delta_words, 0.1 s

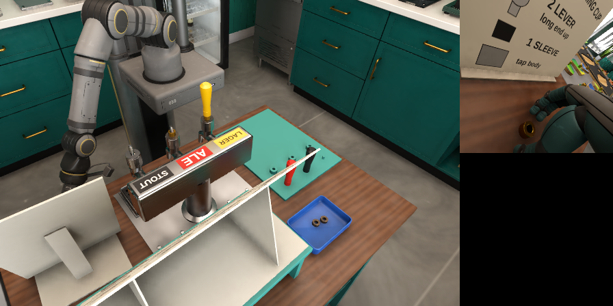R -397 734 474, -1 100 1, -36 0 -93, 44, tips 12 11 104, 20 67 105, 5 67 105. Base. Camera 747, 1 71 71, 100 -2 0

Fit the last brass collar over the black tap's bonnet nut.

R right 0 close 5t500505500i500495500m500495500 B500500500
